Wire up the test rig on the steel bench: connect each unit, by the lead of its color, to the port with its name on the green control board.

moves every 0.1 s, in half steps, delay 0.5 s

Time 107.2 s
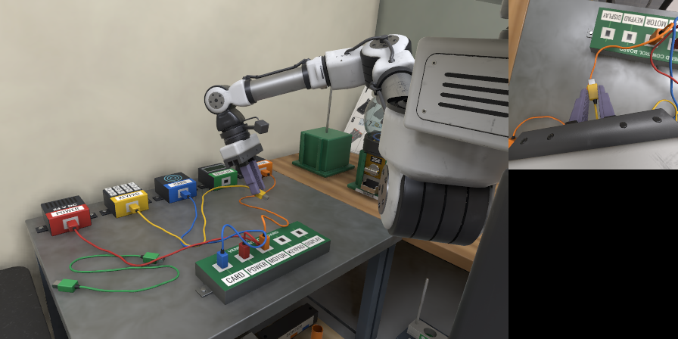C521 R504588444537592484461500408017e568511430

R515480442485444560500e600624440
R541492427480446557500e595634421
R563502414477448551500
R568516418479454541500
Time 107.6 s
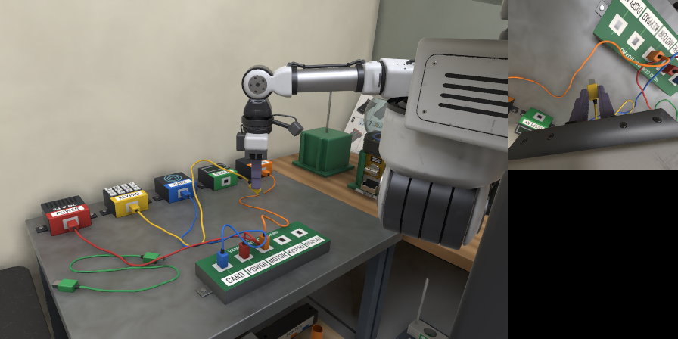C521 R502581437495600500500500400017e595521424

R554530432479462530500
R532546457485474519500e514574448
R512554479490486510500
R503546495496494503500
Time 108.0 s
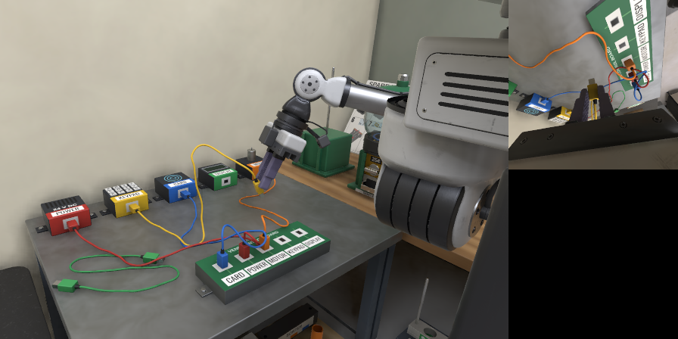C521 R506577425456588482538500408017e617545411

R500532500498496500500
R500516500
hold
hold
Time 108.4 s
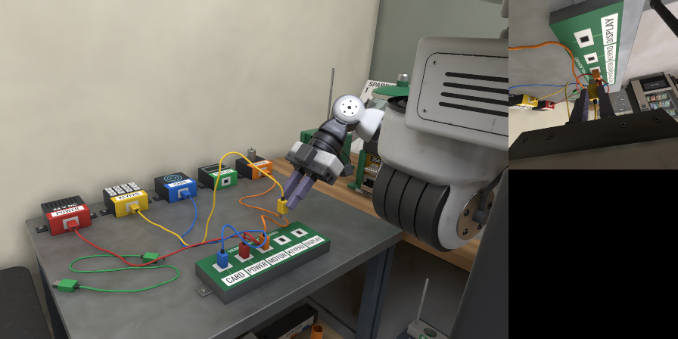C521 R517582412444572459561502420017e625568395

R500500500
hold
hold
R500504500
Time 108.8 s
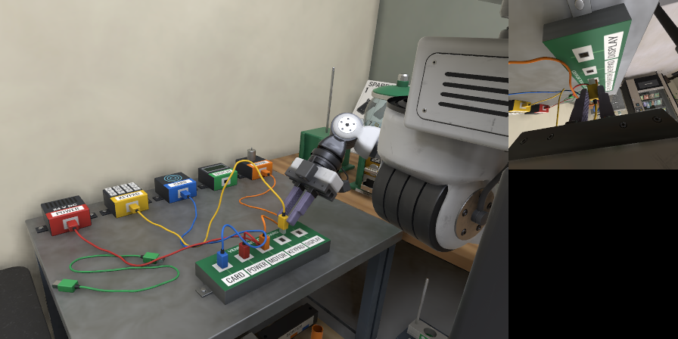C521 R517589411444570456563501423017e625573393

R502510502500502498500
R502516502
R502518502500504498500
R500518502
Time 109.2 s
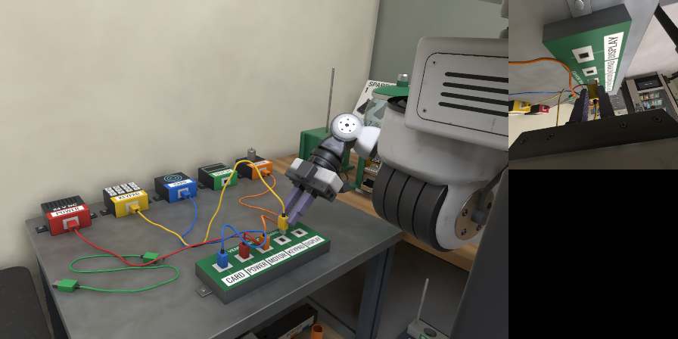C521 R517589411445571456563501423017e625573393

R500516500
R500512500
R500510500
hold
